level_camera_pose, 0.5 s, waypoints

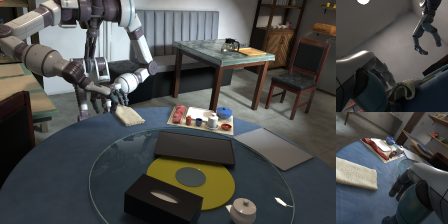R -270 673 1376, 14 99 2, 98 -14 15, 49, tips 21 23 153, 30 93 155, 5 93 155. L -212 777 1659, 49 45 -75, -25 89 37, 39, tips 21 -28 153, 30 -87 155, 6 -88 154. Base. Camera 794, 4 43 90, 100 -9 0
R433668594514599502598486515049t500500500i500500500m500500500 L447694665549545425475589537039t500500500i500500500m500500500 B500500500

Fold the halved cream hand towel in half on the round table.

L445694664549545425475589537046t500504500i500497500m500496500
